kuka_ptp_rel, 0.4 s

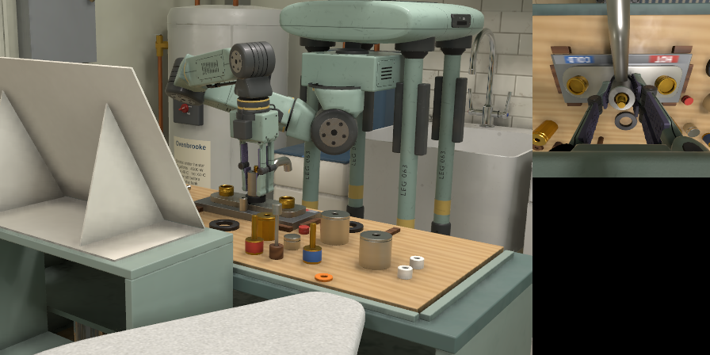R joints 60 105 -68 122 -62 101 -112, 576 30 76, -7 0 -100, 1 100 0, 32. Torso joints 574. Camera 1732 893 412, -79 -57 -22, -59 81 2

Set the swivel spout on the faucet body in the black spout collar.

GRIP(42.1)
